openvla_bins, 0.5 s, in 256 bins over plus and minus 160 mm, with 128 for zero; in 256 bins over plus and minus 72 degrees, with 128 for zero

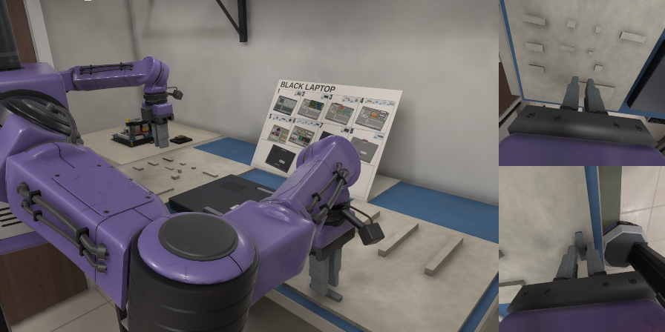R 127 194 650, 4 94 35, -71 27 -64, 21. L -266 -70 1171, 4 94 35, 69 23 -68, 16. Base. Camera 445, -4 -94 -35

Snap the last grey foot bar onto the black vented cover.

128 130 128 128 128 128 57 128 128 128 128 128 128 43 128 128 128
